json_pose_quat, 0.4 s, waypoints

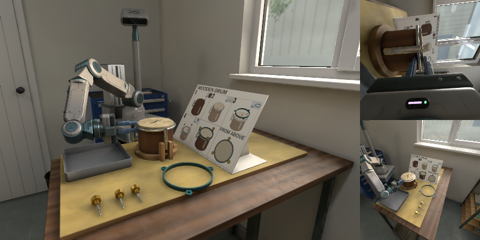R 485 -308 1000, 47 88 -1, 0 1 100, 18. Base. Camera 1157 -791 1252, -63 72 -27, 75 66 0
{"arm": {"position": [0.485, -0.308, 1.000], "rotation": [0.170, 0.170, 0.690, 0.683], "gripper": 0.018}, "base": [0.000, 0.000, 0.000]}

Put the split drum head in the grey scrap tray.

{"arm": {"position": [0.485, -0.308, 1.001], "rotation": [0.167, 0.173, 0.689, 0.684], "gripper": 0.000}}
